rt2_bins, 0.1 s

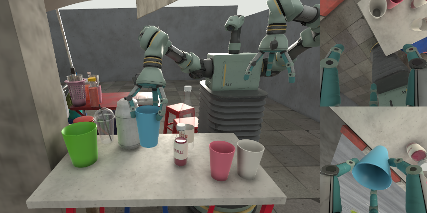R 601 -477 246, 33 -10 -94, -20 96 -17, 75, tips 0 -47 147, 39 23 147, -39 23 146. L 450 -26 336, 0 0 -100, 0 -100 0, 142, tips 0 82 147, 71 -41 147, -71 -41 147. Camera 1145 -437 459, -95 -1 -32, 0 100 -2

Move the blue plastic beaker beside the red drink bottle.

0 126 141 140 128 128 142 146 128 128 128 128 128 128 128 128 128 128 128 128 128 128 128 0 128 128 128 128 128 128 128 128 128
